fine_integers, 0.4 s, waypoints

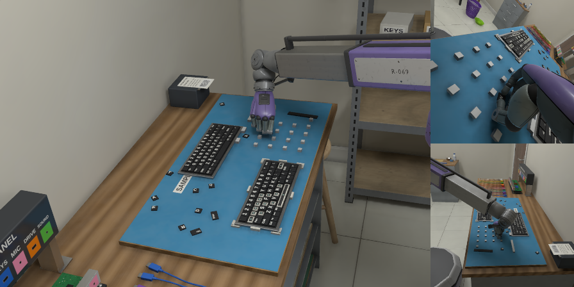R 487 -440 11, 0 0 -100, 11 99 0, 0, tips 18 33 105, 19 59 104, 6 36 87, -9 32 79, -18 32 70. Base. Camera 570 942 872, 6 -84 -54, -100 -1 -8
48711,-43979,1141,-1694,-31344,-8,0,1759,3296,10467,1891,5888,10414,639,3605,8670,-892,3153,7856,-1807,3239,6992,0,0,0

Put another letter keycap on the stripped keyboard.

48750,-44038,1653,-1695,-31346,-8,0,1811,3754,10203,1999,5357,10136,645,3352,8053,-886,3011,7302,-1685,3099,6461,0,-1,0
